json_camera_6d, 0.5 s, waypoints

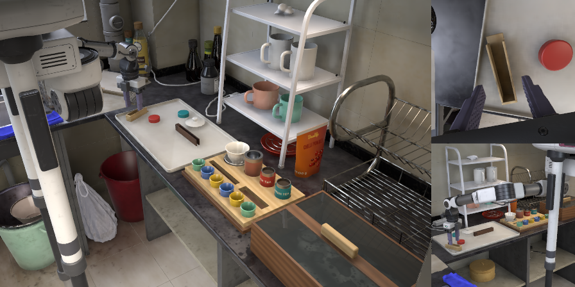R -329 -154 1683, 1 86 51, 85 26 -46, 52. Base. Camera 784, -1 -86 -51
{"arm": {"position": [-0.329, -0.154, 1.683], "rotation": [0.527, -0.440, 0.727, 0.850, 0.263, -0.457], "gripper": 0.052}, "base": [0.000, 0.000, 0.000]}

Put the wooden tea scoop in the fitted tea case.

{"arm": {"position": [-0.327, -0.132, 1.696], "rotation": [0.534, -0.438, 0.723, 0.845, 0.267, -0.463], "gripper": 0.037}, "base": [0.000, 0.000, 0.000]}
